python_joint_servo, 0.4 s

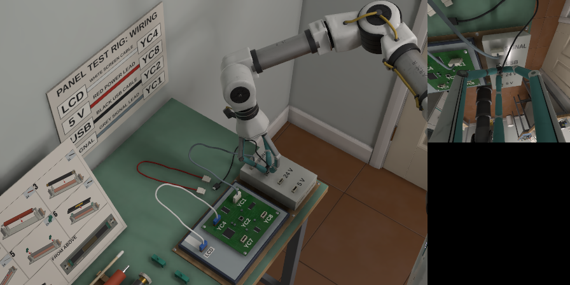R joints 101 45 -117 85 -72 87 -10, 478 -236 86, -32 -4 -95, -66 -70 25, 13, tips 0 -10 199, 13 7 200, -12 7 199. Torso joints 391. Base. Camera 142 731 1437, 29 -56 -78, -89 -46 0
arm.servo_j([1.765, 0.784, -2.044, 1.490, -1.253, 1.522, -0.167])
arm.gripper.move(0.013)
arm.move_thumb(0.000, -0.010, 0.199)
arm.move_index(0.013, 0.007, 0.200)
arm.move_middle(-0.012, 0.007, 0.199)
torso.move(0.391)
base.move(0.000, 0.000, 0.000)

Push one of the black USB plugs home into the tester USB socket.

arm.servo_j([1.760, 0.761, -2.052, 1.469, -1.250, 1.537, -0.145])
arm.gripper.move(0.000)
arm.move_thumb(0.000, -0.003, 0.197)
arm.move_index(0.005, -0.003, 0.196)
torso.move(0.392)
